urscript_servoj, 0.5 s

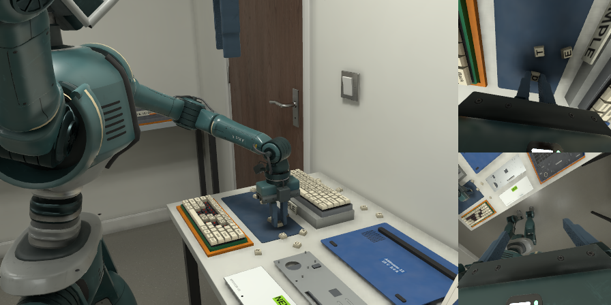R joints 161 49 -121 101 -43 109 -133, 330 -254 551, 0 0 -100, 0 -100 0, 110. L joints 56 38 -78 82 -115 77 -33, 488 215 24, 1 -1 -100, 97 23 1, 17. Torso joints 472. Base. Camera 276 -852 599, 8 94 -32, 99 -10 -6
servoj([2.8111, 0.8490, -2.1086, 1.7569, -0.7449, 1.8962, -2.3155]) # right
rq_move(0) # right
servoj([0.9733, 0.6640, -1.3529, 1.4320, -2.0132, 1.3407, -0.5708]) # left
rq_move(216) # left
set_torso([0.472])
set_base([0.000, 0.000, 0.0000])

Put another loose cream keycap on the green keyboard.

servoj([0.9271, 0.9606, -1.3334, 1.8326, -2.0028, 1.3769, -0.4581]) # left
rq_move(235) # left
set_base([0.000, 0.000, -0.0001])
